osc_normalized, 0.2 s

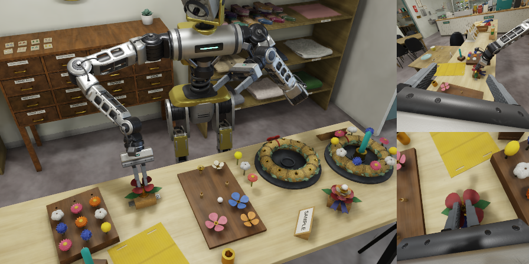R 475 -343 98, 52 4 -85, 9 -100 1, 14. L 387 -12 391, 47 -83 -29, -86 -36 -37, 110. Base. Camera 1310 -348 975, -76 19 -62, 24 97 0

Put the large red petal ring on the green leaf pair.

[-0.001, 0.000, -0.026, 0.000, 0.000, 0.000, 0.81, 0.000, 0.000, 0.000, 0.000, 0.000, 0.000, -1.00, 0.000, 0.000, 0.000]
